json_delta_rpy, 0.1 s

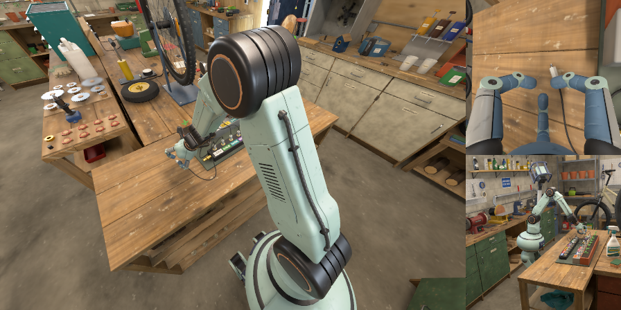R 537 111 938, 46 40 -79, -38 -72 -58, 25, tips 0 -20 132, 18 11 133, -18 10 132. Base. Camera 34 165 1510, 50 -37 -78, -60 -80 0

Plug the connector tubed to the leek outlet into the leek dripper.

{"arm": {"position": {"x": 0.1, "y": -0.9, "z": -0.1}, "rotation": {"roll": 1.5, "pitch": 1.1, "yaw": -5.7}}}
